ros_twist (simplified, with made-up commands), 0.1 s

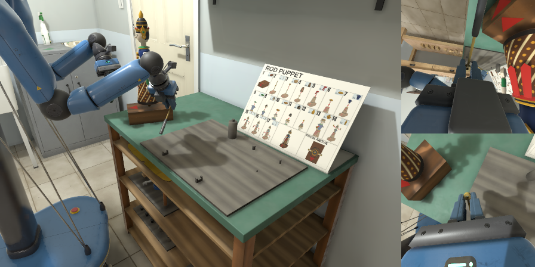R 565 -142 140, 35 43 -83, 78 -63 0, 15. L 380 37 177, 20 -63 -75, 95 30 1, 15. Base. Camera 332 -1114 520, 31 84 -45, 94 -35 0

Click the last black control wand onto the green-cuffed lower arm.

right_twist: {linear: {x: 0.000, y: 0.000, z: 0.000}, angular: {x: 0.00, y: 0.00, z: 0.00}}
right_gripper: {position: 0.000}
left_twist: {linear: {x: 0.000, y: 0.000, z: 0.000}, angular: {x: 0.00, y: 0.00, z: 0.00}}
left_gripper: {position: 0.000}
cmd_vel: {linear: {x: -0.054, y: 0.171}, angular: {z: 0.00}}
